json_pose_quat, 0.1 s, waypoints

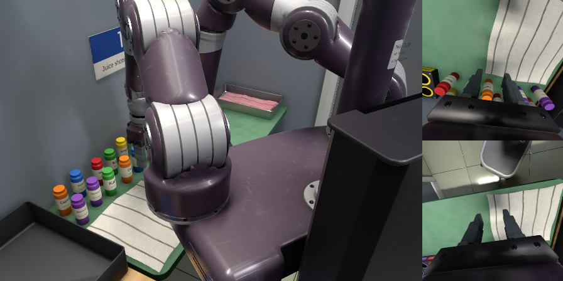R 345 34 122, 0 0 -100, -58 82 0, 45. L 487 130 120, 0 -1 -100, -57 82 -1, 45. Base. Camera -312 352 706, 74 -40 -54, -47 -88 2
{"right": {"position": [0.345, 0.034, 0.122], "rotation": [0.001, 0.304, -0.953, 0.002], "gripper": 0.045}, "left": {"position": [0.487, 0.130, 0.120], "rotation": [0.001, -0.301, 0.954, -0.004], "gripper": 0.045}, "base": [0.000, 0.000, 0.000]}

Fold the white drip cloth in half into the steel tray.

{"right": {"position": [0.321, 0.072, 0.098], "rotation": [-0.001, 0.305, -0.953, 0.002]}, "left": {"position": [0.471, 0.164, 0.096], "rotation": [0.003, -0.301, 0.953, -0.005]}}
